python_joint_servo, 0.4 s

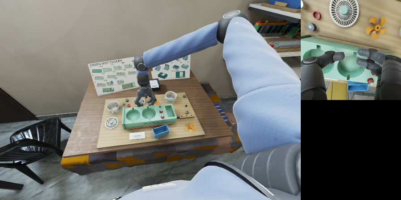R joints 100 33 -119 109 -67 0 -105, 705 -171 913, 0 -3 -100, -2 -100 3, 32, tips 0 -28 159, 15 26 160, -15 26 160. Torso joints 781. Base. Head -18 47. Camera 134 -30 1597, 65 -20 -73, -30 -95 0
arm.servo_j([1.740, 0.583, -2.072, 1.898, -1.172, -0.002, -1.838])
arm.gripper.move(0.032)
arm.move_thumb(0.000, -0.028, 0.159)
arm.move_index(0.015, 0.026, 0.160)
arm.move_middle(-0.015, 0.026, 0.160)
torso.move(0.781)
base.move(0.000, 0.000, 0.000)
head.move(-0.307, 0.815)

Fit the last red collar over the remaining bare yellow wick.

arm.servo_j([1.713, 0.443, -2.065, 1.724, -1.134, 0.054, -2.136])
